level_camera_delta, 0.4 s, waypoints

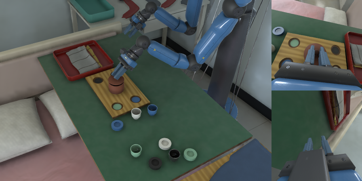R -32 1010 1655, -64 75 -17, -72 -67 -19, 33. L -87 982 1195, -63 68 -37, -51 0 86, 18. Base. Camera 1097, 1 67 74, 100 -2 0

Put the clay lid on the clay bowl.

R500500500 L501508500500498500494 B500501500
